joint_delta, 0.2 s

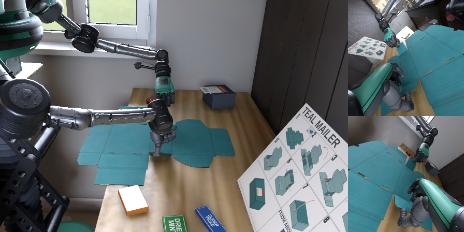R joints 46 34 -64 76 95 -54 -66, 473 -71 886, 2 12 -99, 9 99 12, 28, tips 16 17 106, 16 77 108, 6 44 74, -10 40 66, -22 39 60. L joints 31 38 -34 71 90 -73 -83, 474 214 889, 2 -12 -99, -8 99 -12, 27, tips 16 -18 106, 16 -77 108, 6 -44 74, -10 -40 66, -22 -39 60. Torso joints 394. Base. Camera 478 -943 1419, 4 90 -43, 100 -2 5

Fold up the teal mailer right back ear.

R504500499510496500514498t500501499i500500500m500500500r500500500l500500500 L507508486512512505512499t500499500i500500500m500500500r500500500l500500500 B500500500
